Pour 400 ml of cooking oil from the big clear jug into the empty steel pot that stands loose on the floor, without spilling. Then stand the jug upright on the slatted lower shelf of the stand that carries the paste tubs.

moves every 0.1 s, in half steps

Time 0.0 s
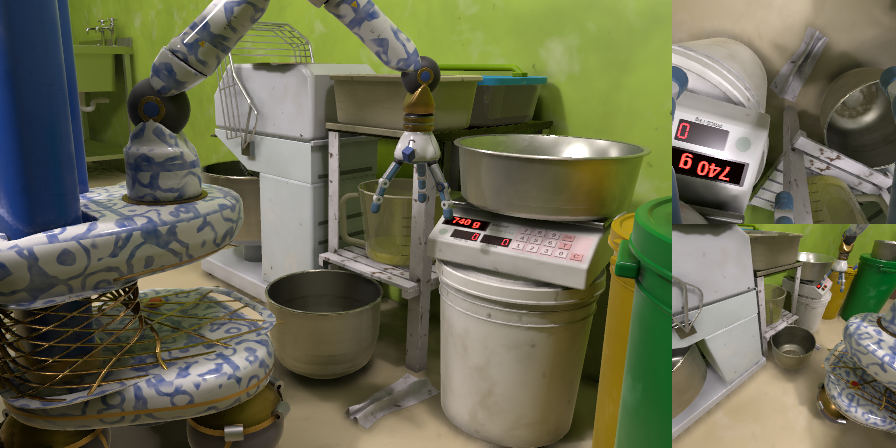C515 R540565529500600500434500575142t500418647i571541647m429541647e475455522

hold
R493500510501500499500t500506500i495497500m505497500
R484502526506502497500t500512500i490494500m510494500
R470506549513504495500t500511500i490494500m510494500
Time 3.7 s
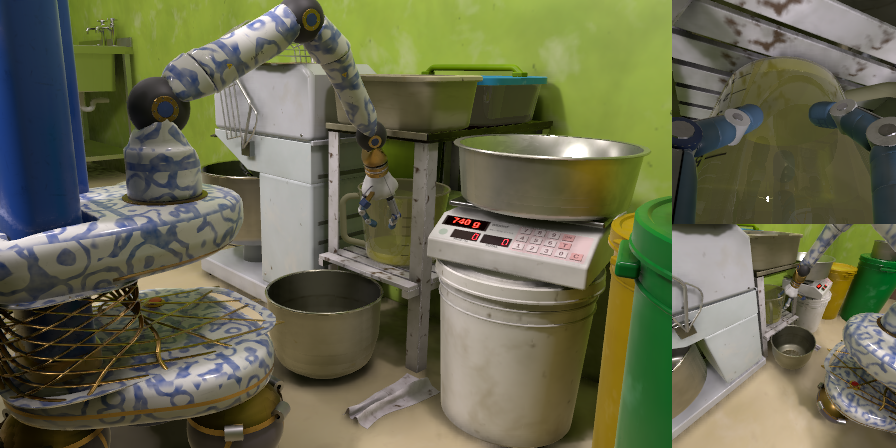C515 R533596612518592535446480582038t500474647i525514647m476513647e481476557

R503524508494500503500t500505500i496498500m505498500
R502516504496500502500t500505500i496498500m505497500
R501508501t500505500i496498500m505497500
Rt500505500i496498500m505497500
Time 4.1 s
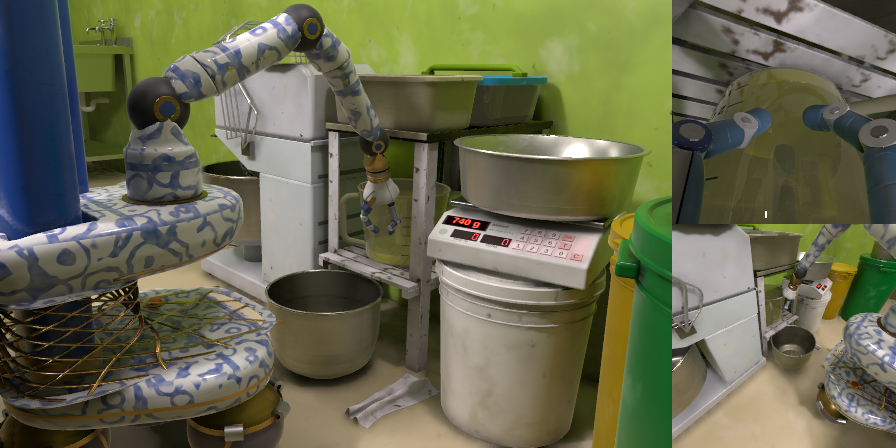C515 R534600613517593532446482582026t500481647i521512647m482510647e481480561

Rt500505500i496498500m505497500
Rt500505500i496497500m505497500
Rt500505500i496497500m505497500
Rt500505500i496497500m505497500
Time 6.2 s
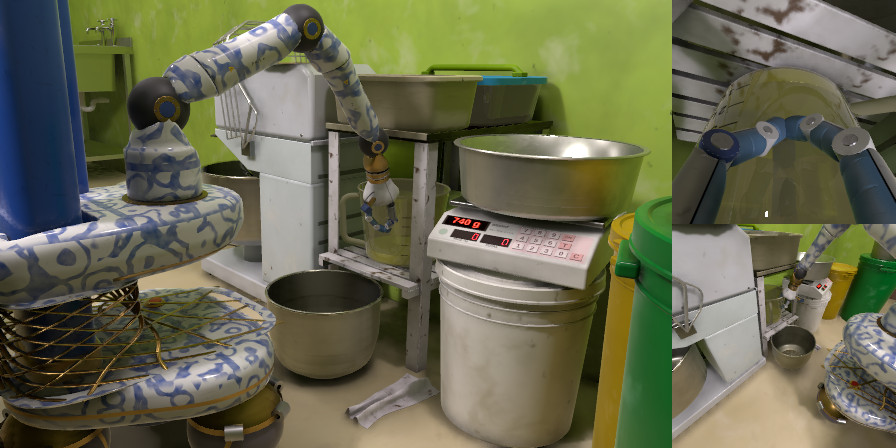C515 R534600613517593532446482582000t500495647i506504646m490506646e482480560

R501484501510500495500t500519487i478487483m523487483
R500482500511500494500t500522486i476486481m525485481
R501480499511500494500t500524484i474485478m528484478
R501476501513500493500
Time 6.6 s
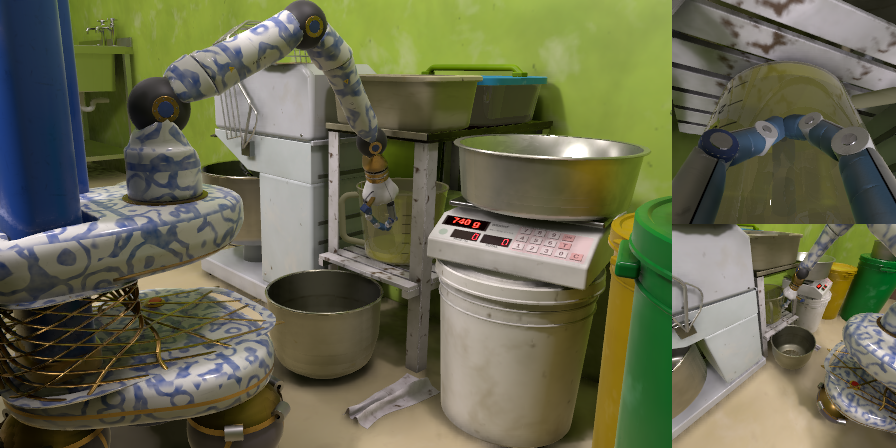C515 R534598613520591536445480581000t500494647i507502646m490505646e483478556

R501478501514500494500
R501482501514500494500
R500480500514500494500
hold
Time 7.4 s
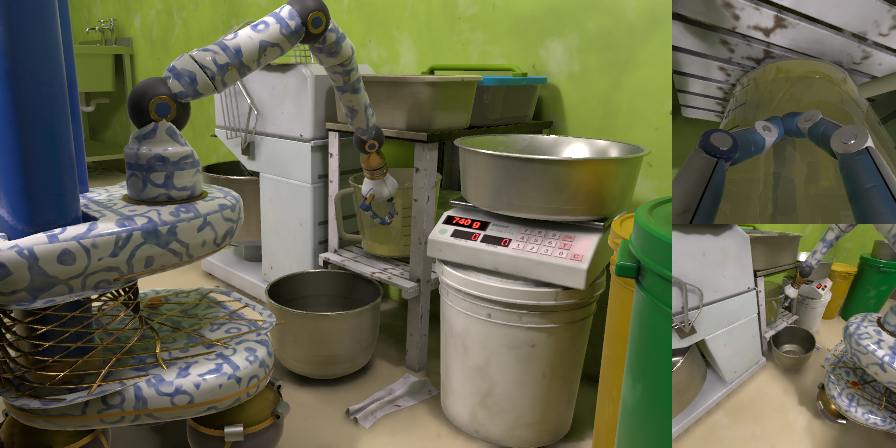C515 R534595613523588541445477580000t500494647i508500646m491505646e484476551

R500494500
hold
R500494500508500497500
hold
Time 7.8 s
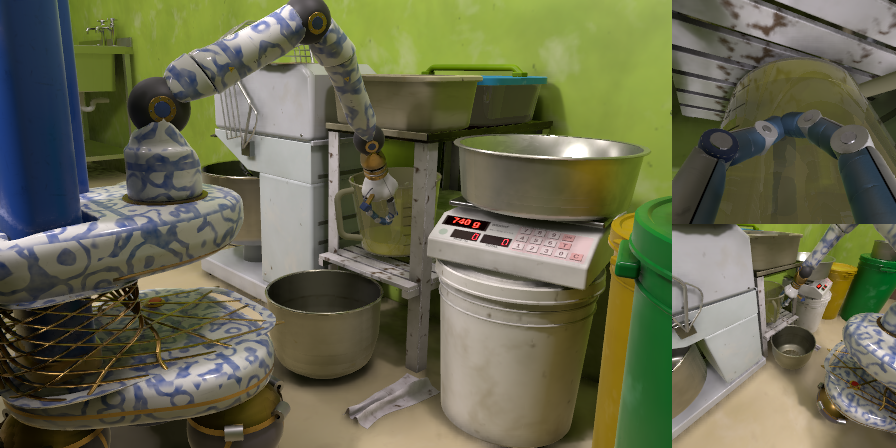C515 R534594613523588542445476580000t500494647i508500646m491505646e485476550

R499494499510500498500
hold
R500494500
hold
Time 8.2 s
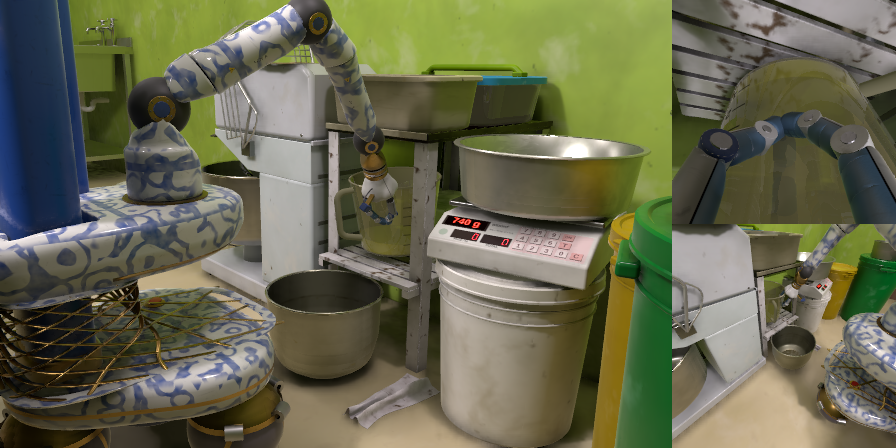C515 R534594613523588543445476580000t500494647i508500646m491505646e485476549

hold
hold
hold
hold
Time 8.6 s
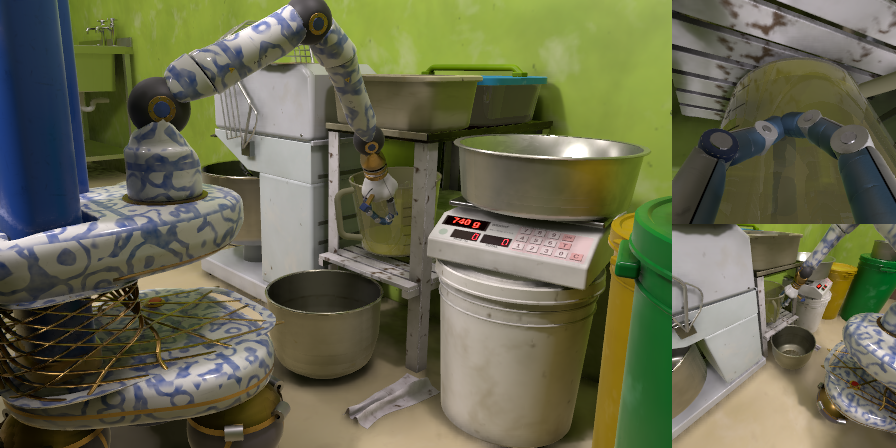C515 R534595613523588543445476580000t500494647i508500646m491505646e486476549

R497494492507498498500
R494492480507496498500
R489488468506494500500
R486484459504494504500
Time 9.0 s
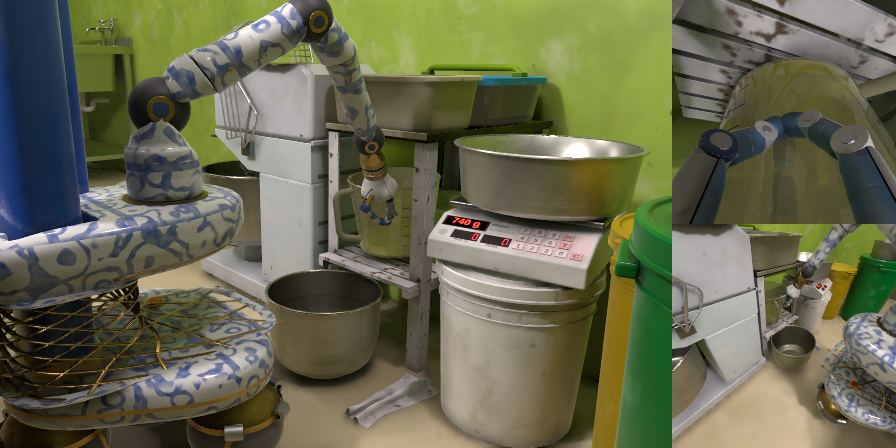C515 R533594610522588542443476579000t500494647i508501646m491505646e486475546

R483480451502492504500
R479478447499492504500
R479474447496492504500
R476472450496492504500
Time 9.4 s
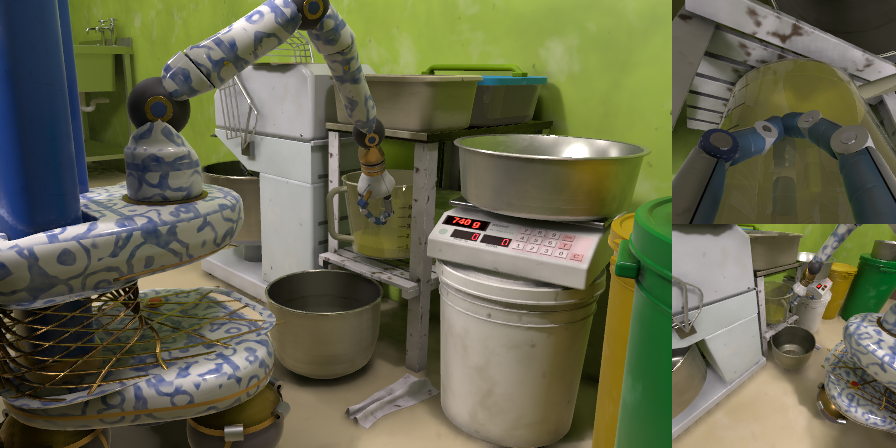C515 R529591599516591538440478577000t500494647i508501646m491505646e484469541

R475472454494492503500e472466504
R473474458496492502500e471468508
R476478464497492500500e480476492
R476480464499494501500e492482473
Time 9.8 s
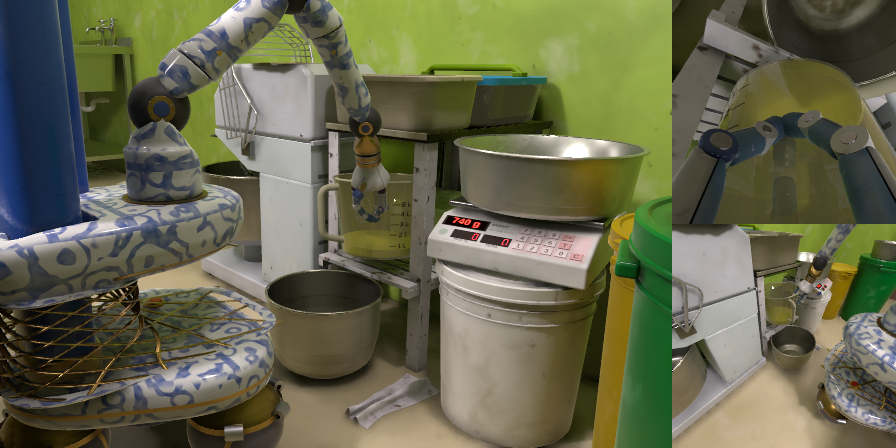C515 R524587590512594532436483575000t500494647i508501646m491506646e477462544

R474482467501494501500e495484468
R472486468503494500500e499486463
R472488465504494498500e500488456
R469488466506492500500e501488452
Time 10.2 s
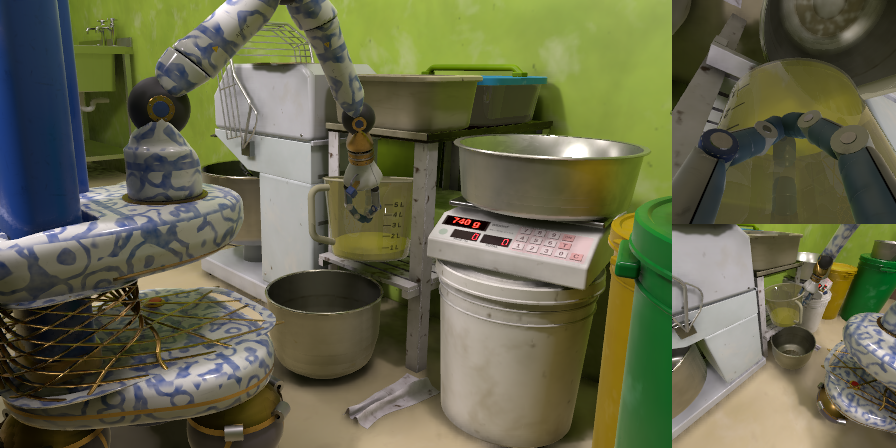C515 R518585583510595528433485573000t500494647i508501646m491506646e474458541

R465488461506492500500e498488449
R462488456503492500500e493484452
R459482450500490500500e485480458
R456476445497488500500e475474465
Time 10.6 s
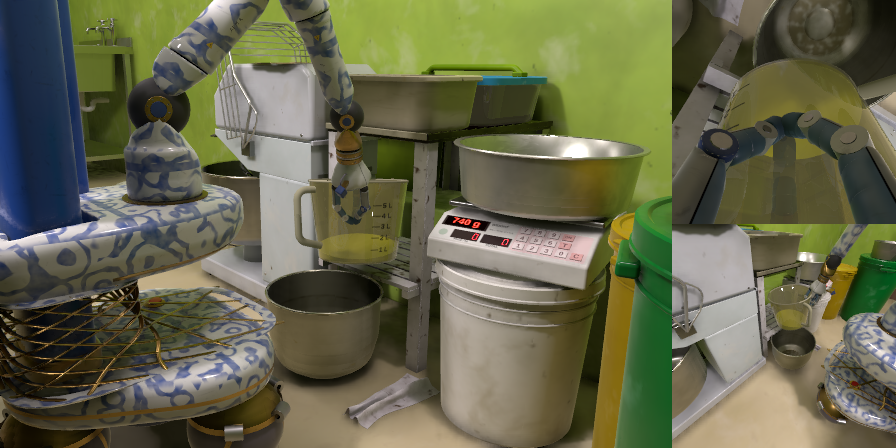C515 R510584574508596526429488569000t500494647i508501646m491506646e470453536

R454468441492488500500e463470479
R457464440484488499500e452468493
R462460445479488499500e444470507
R465458450476488499500e441476513
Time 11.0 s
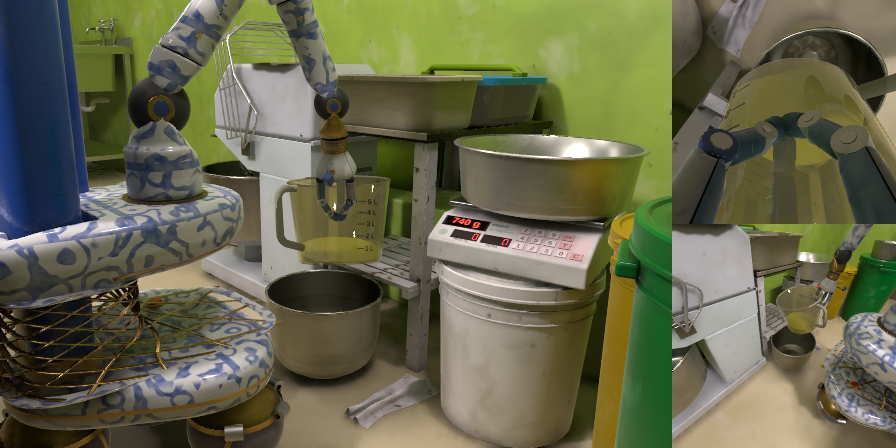C515 R501578561507599512423498564000t500494647i508501646m491506646e459446537

R470458458473488499500e445482517
R476462467473488499500e454488520
R484466476473490497500e465496525
R488472483472492495500e474502528
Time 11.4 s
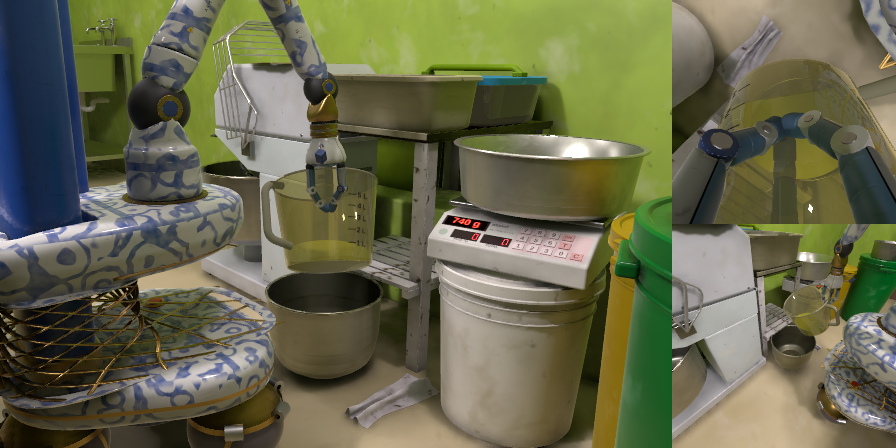C515 R496571553508599490418512556000t500495647i508501646m491506646e449442543

R494482489472492495500e485512533
R497490494474494495500e494518538
R499494501476494494500e497522541
R499496504477494495500e501526542
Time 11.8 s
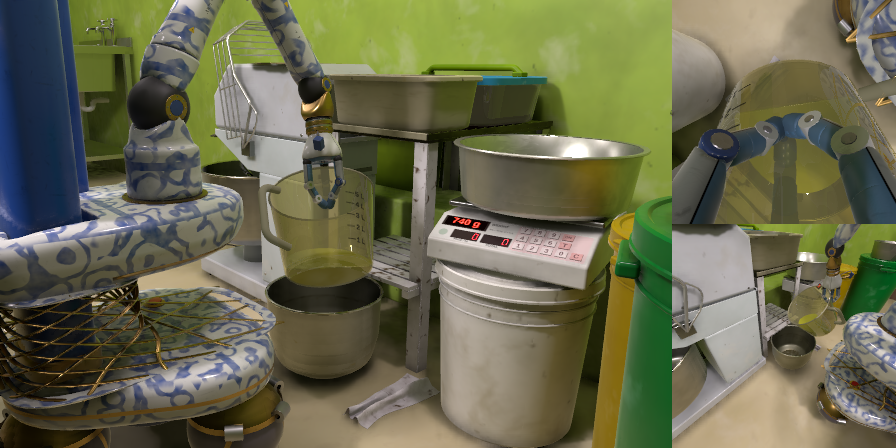C515 R496569551512594468416527548000t500495647i507502646m491506646e446444552

R502498504480494495500e503528538
R502498507483496495500e503526535
R502498507487496496500
R502496507491498497500
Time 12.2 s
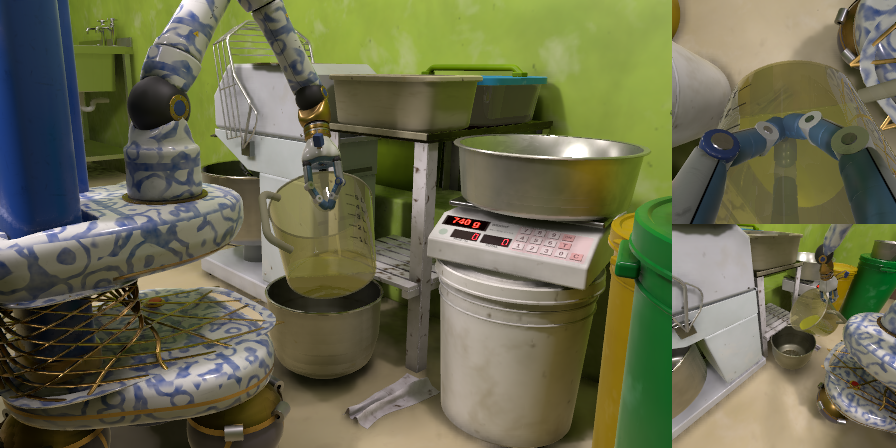C515 R496570552516587454416536540000t500495647i507502646m491506646e445448560

R500496506496498499500
R499496504497498500500
hold
R499494501500500500500
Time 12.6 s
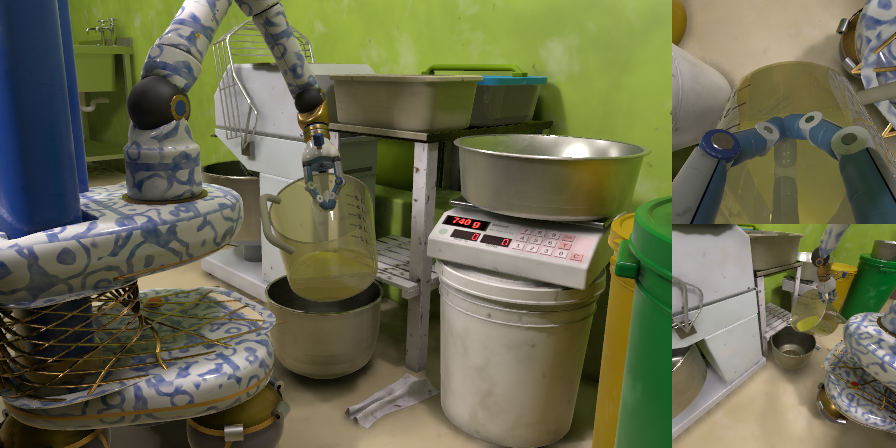C515 R496571552517585450415539537000t500496647i507502646m491507646e445450563

R499494501501500501500
hold
hold
R501492501503500500500
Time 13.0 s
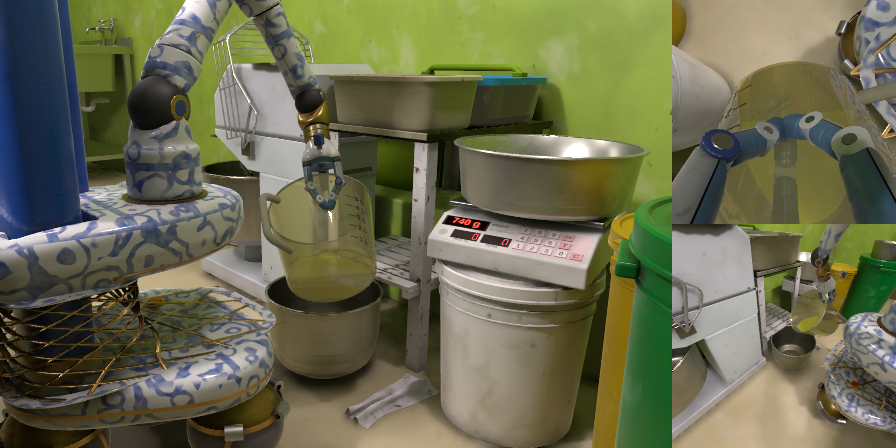C515 R496571552516584449415538537000t500496647i507502646m491507646e445450563

hold
hold
R499494501
hold
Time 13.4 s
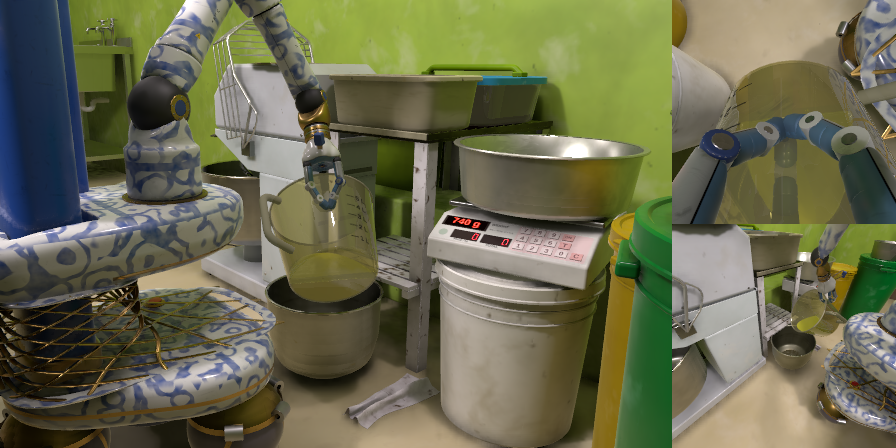C515 R496570552516584449415539537000t500496647i507503646m491507647e445450563

hold
hold
hold
hold
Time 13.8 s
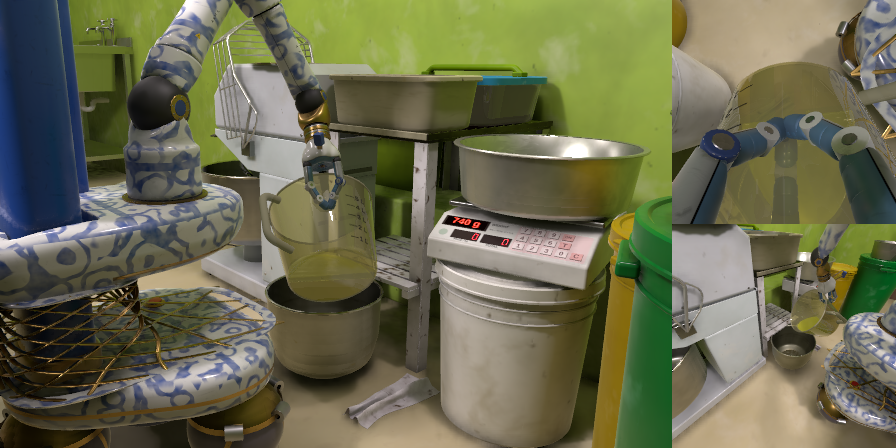C515 R496570552516584449415539537000t500496646i507503646m491507647e445450563

Rm526482477
hold
hold
hold
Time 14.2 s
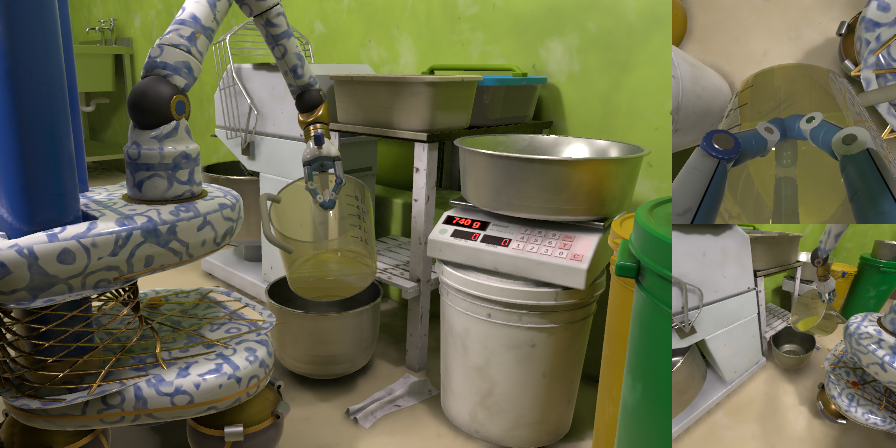C515 R496570552516584449415539537000t500496646i507502646m491507647e445450563

hold
hold
hold
hold
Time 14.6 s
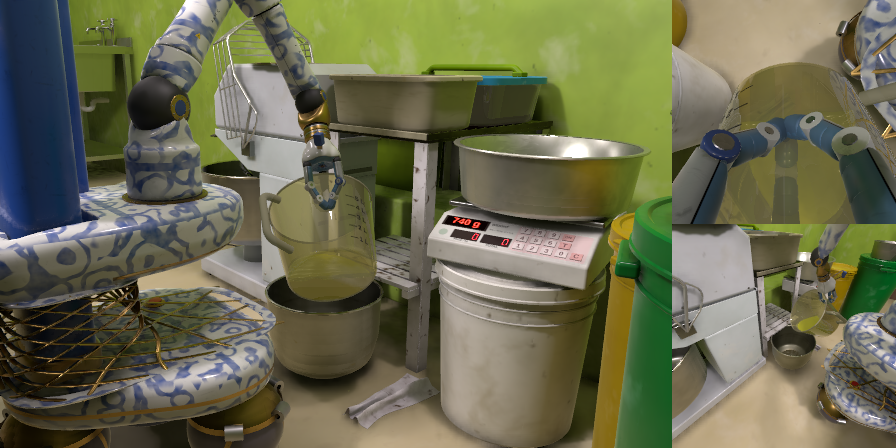C515 R496570552516584449415539537000t500496647i507502646m491507647e445450563

hold
hold
hold
hold
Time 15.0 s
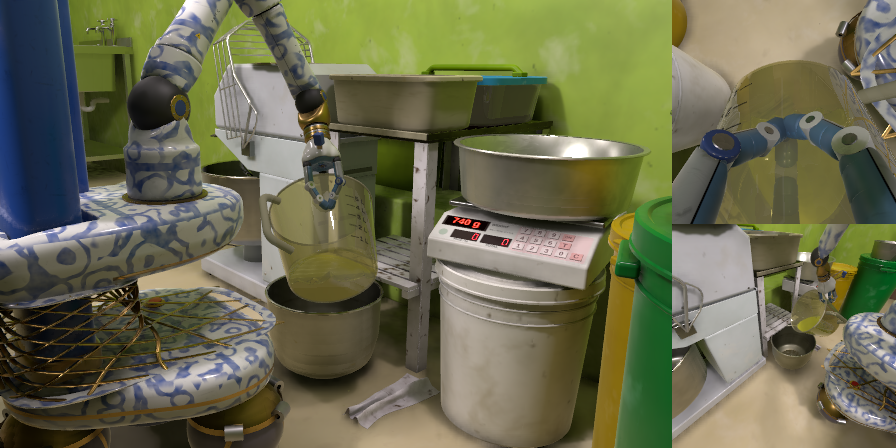C515 R496570552516584449415539537000t500496646i507503646m491507647e445450563

hold
hold
hold
hold
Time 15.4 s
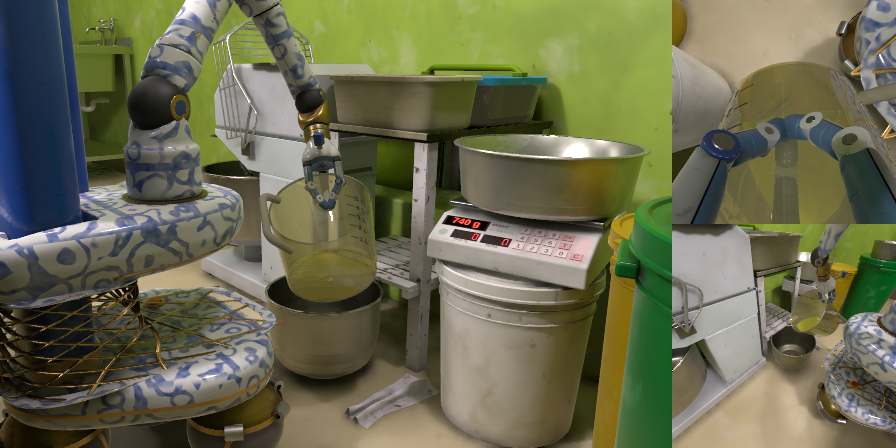C515 R496570552516584449415539537000t500496646i507502646m491507647e445450563

hold
hold
hold
hold
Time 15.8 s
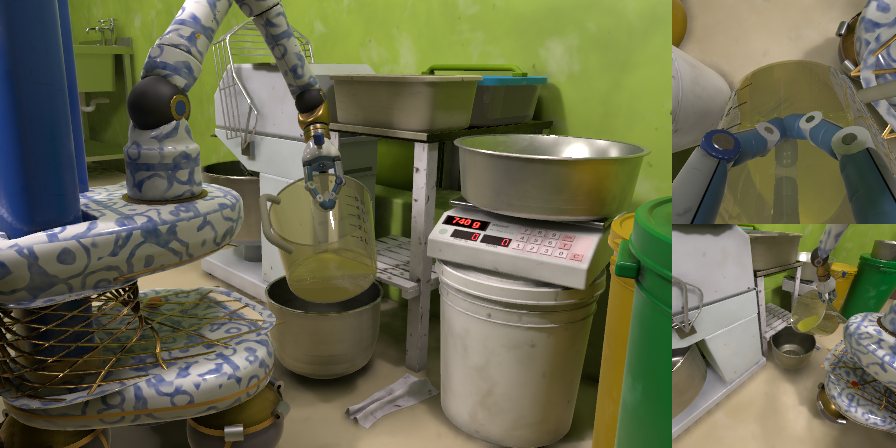C515 R496570552517584449415539537000t500497646i507503646m491507647e445450564

hold
hold
hold
hold
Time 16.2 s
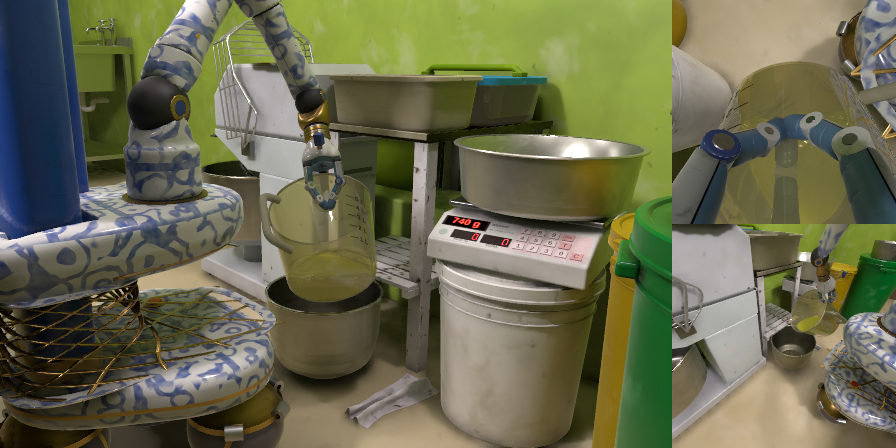C515 R496570552516584449415539537000t500496646i507502646m491507647e445450563

hold
hold
hold
hold
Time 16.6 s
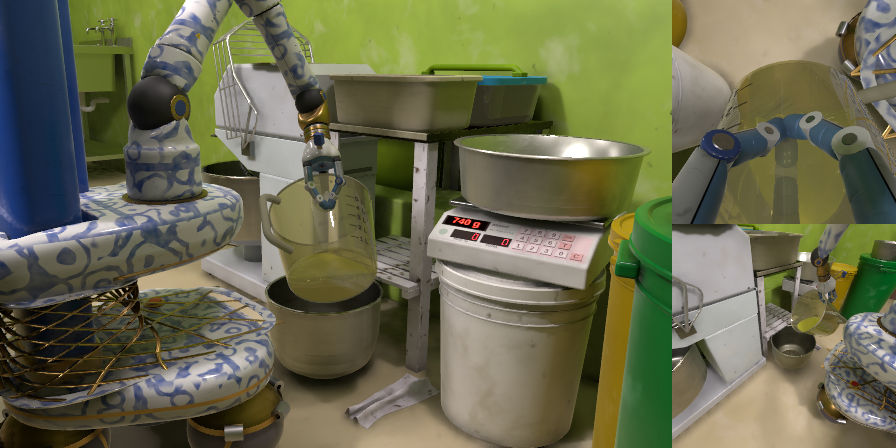C515 R496570552517584449415539537000t500497646i507503646m491508647e445450564

hold
hold
hold
hold
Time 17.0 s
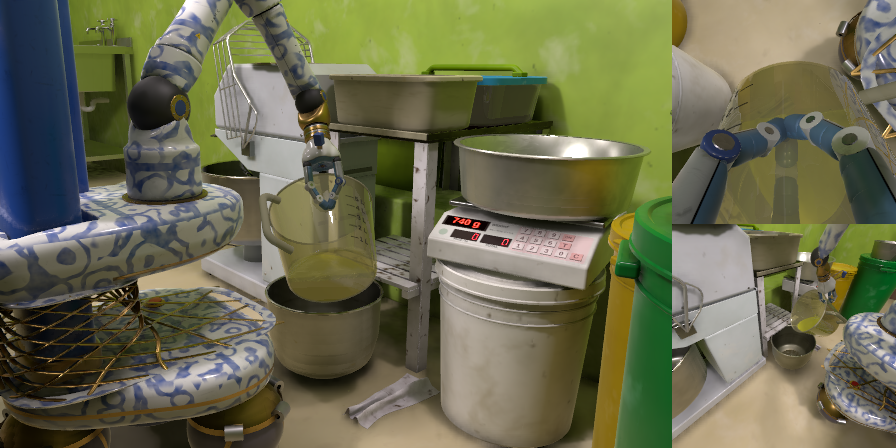C515 R496570552516584449415539537000t500496646i507502646m491507647e445450563

hold
hold
hold
hold
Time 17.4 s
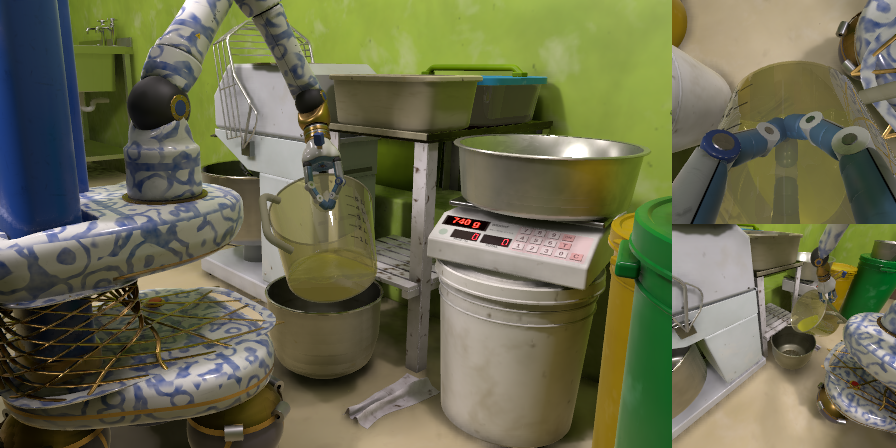C515 R496570552517584449415539537000t500497646i507503646m491508647e445450563

hold
hold
hold
hold
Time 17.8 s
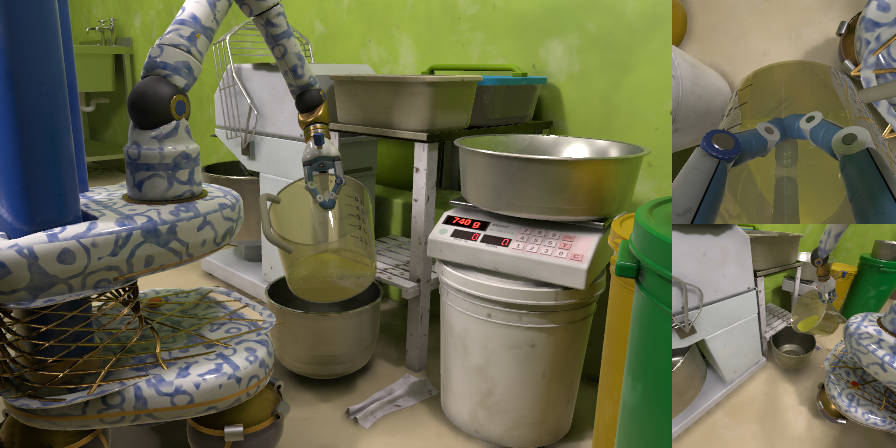C515 R496570552516584449415539537000t500496646i507503646m491507647e445450563

hold
hold
hold
hold
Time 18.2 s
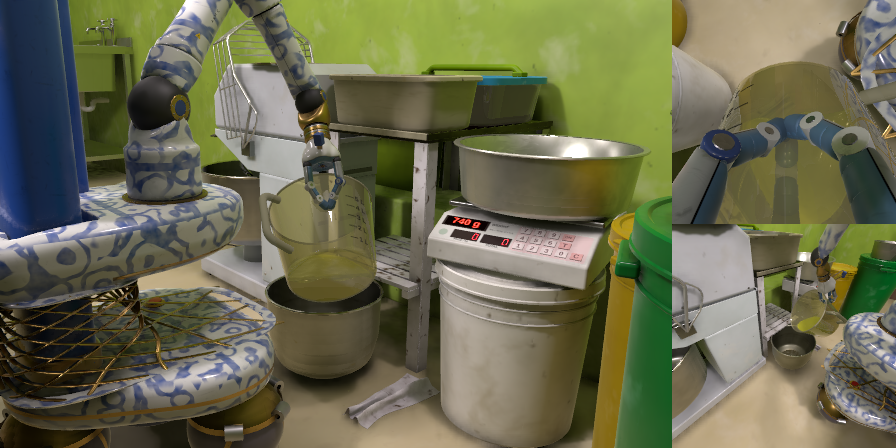C515 R496570552516584449415539537000t500496646i507502646m491507647e445450563

hold
hold
hold
R499494501501500501500
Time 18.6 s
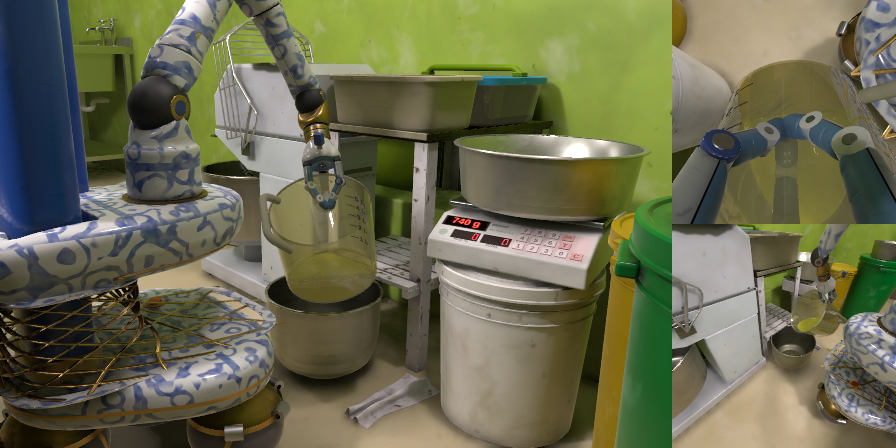C515 R496570552517584449415539537000t500497646i507503646m491508647e445450563

hold
hold
R500494500
hold
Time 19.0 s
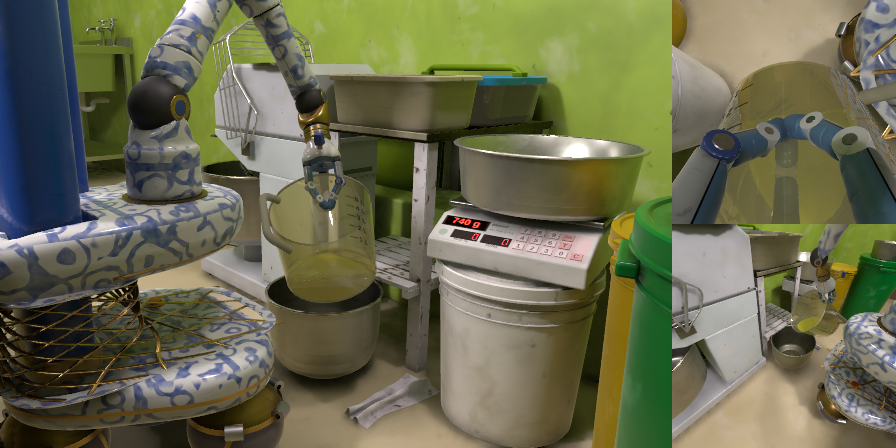C515 R496570552516584448415539536000t500496646i507503646m491507647e445451564

hold
hold
hold
hold
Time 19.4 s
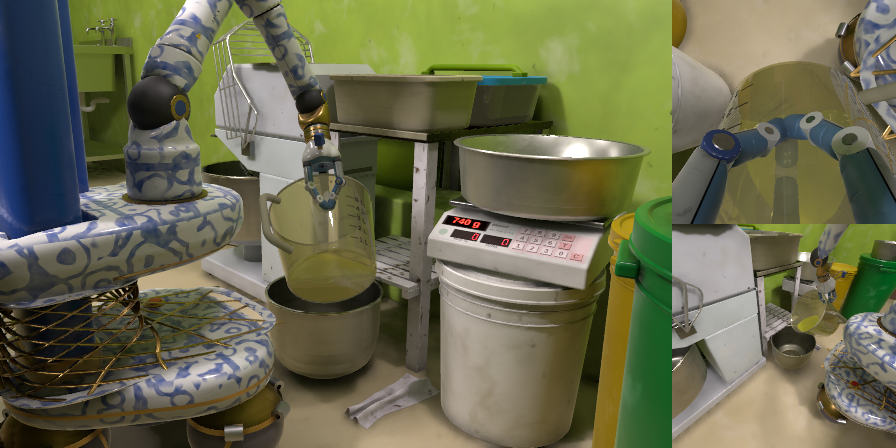C515 R496570552516584448415539536000t500497646i507503646m491508647e445451564

hold
hold
hold
hold
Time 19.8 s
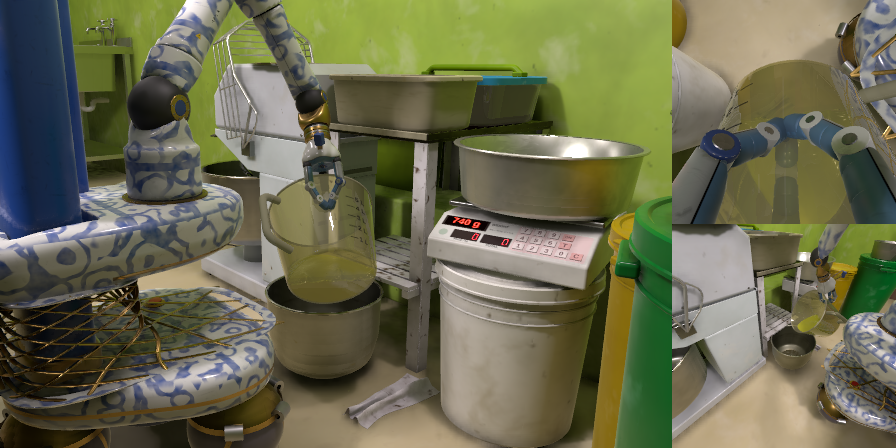C515 R496571552516584448415539536000t500497646i507503646m491508647e445451564

hold
hold
hold
hold
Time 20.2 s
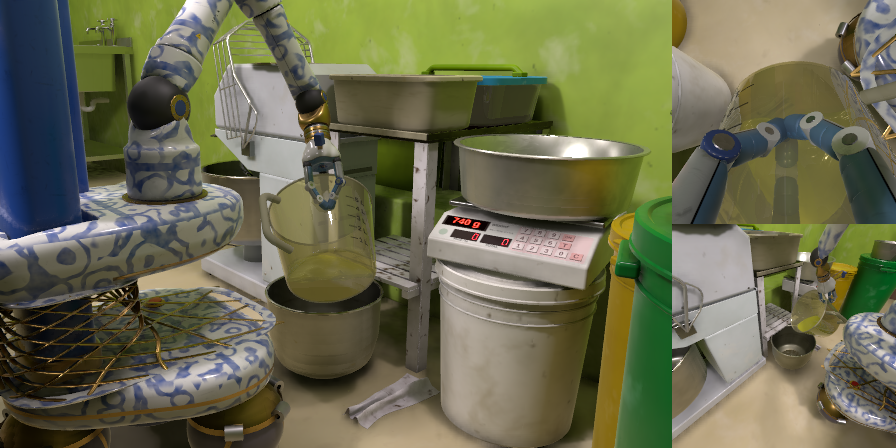C515 R496570552516584448415539536000t500496646i507502646m491507647e445451564

hold
hold
hold
hold
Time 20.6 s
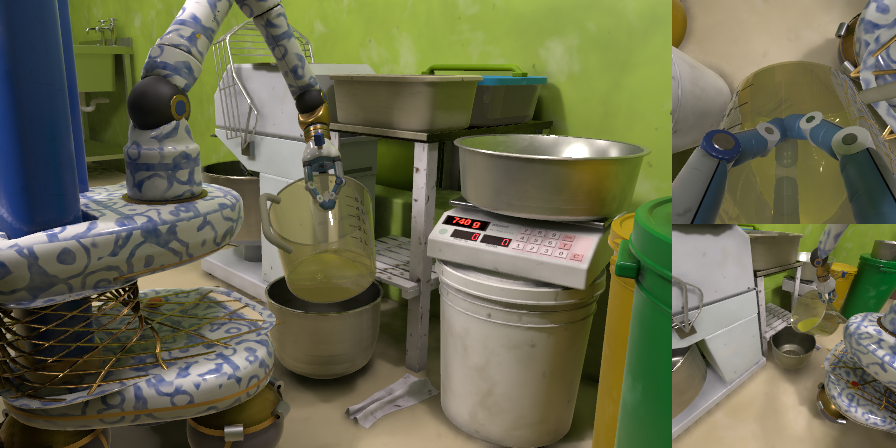C515 R496570552516584448415539536000t500497646i507503646m491508647e445451564

hold
hold
hold
hold
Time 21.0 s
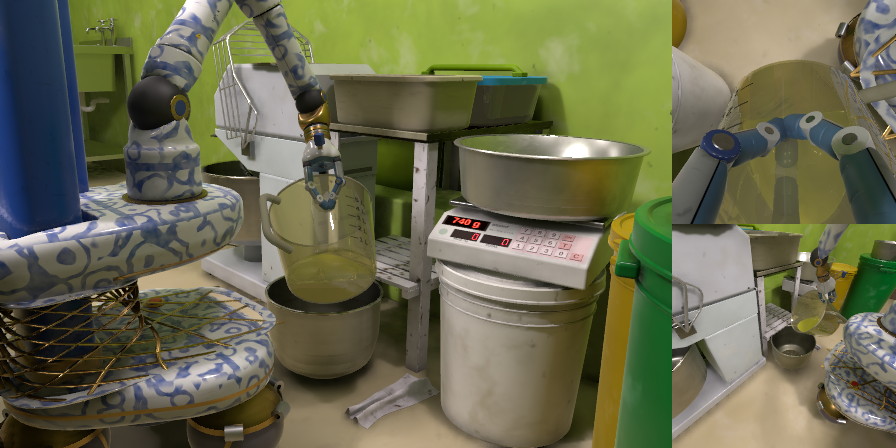C515 R496570552516584448415539536000t500497646i507503646m491508647e445451564

hold
hold
hold
hold
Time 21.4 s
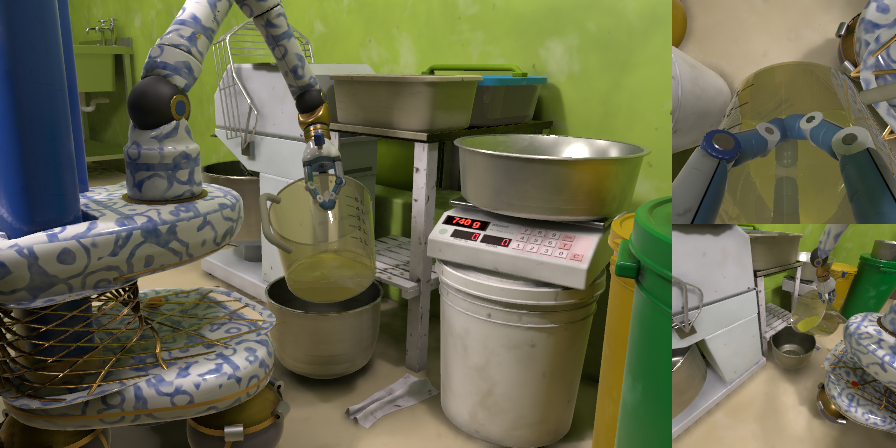C515 R496570552516584448415539536000t500496646i507502646m491507647e445451564

hold
hold
hold
hold
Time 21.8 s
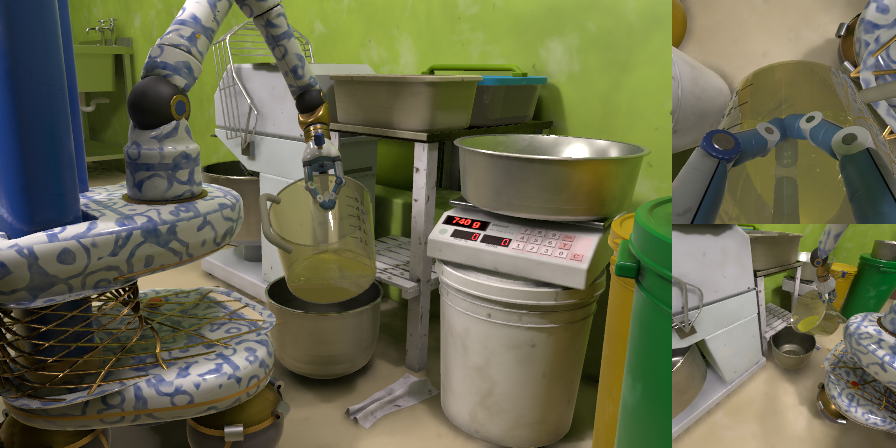C515 R496571552516584448415539536000t500497646i507503646m491508647e445451564

hold
R499494501500500500500
R499494501497500500500
R499494501496500499500
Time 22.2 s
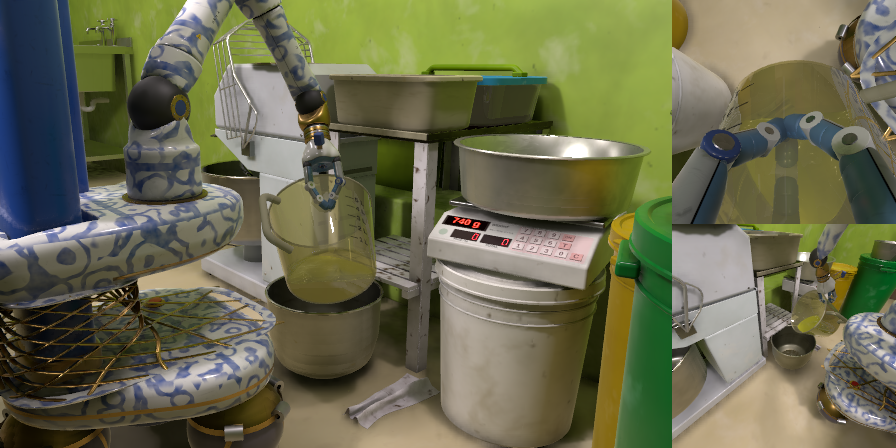C515 R496570552516583446415540535000t500497646i507503646m491508647e445451565

R499494501496500499500
hold
hold
hold
